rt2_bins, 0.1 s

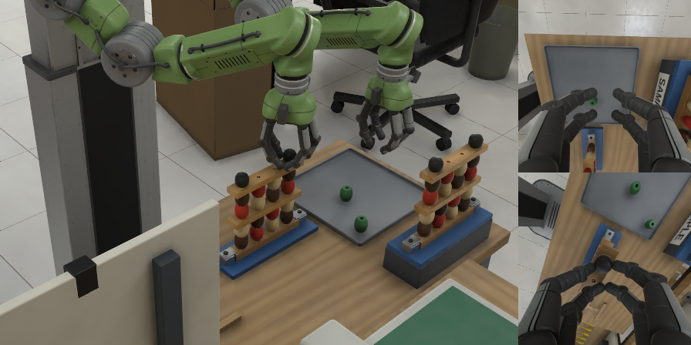R 481 45 190, 0 0 -100, 88 47 0, 22, tips 16 -20 146, 18 18 146, -18 7 146, -18 -7 146. L 509 292 143, 0 0 -100, 100 1 0, 22, tips 19 19 147, 18 -19 146, -18 -19 147, -18 19 146. Base. Camera 1361 -854 1019, -60 57 -57, 67 74 3

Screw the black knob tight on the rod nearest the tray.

0 128 128 128 128 128 128 202 128 126 128 128 130 128 128 130 128 128 126 128 128 128 128 128 128 128 212 128 128 128 128 128 128 128 128 128 128 128 128 128 128 128
